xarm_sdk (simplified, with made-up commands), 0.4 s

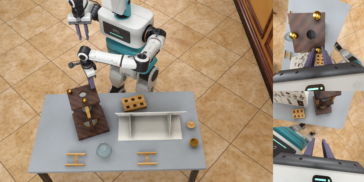R 290 -140 505, 0 0 -100, 56 -83 0, 32. L 474 39 359, 0 0 -100, -50 -86 0, 27. Base. Camera 1207 873 1655, -51 -35 -79, -55 84 -2
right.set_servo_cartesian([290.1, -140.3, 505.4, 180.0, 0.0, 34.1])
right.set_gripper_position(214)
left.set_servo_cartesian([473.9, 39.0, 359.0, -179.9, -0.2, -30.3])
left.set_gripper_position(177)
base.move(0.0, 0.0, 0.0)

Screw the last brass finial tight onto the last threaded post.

right.set_servo_cartesian([290.6, -140.3, 505.3, 180.0, 0.0, 34.1])
left.set_servo_cartesian([474.0, 39.0, 355.0, -180.3, -0.3, -79.5])
left.set_gripper_position(0)
base.move(0.0, -0.1, 0.0)
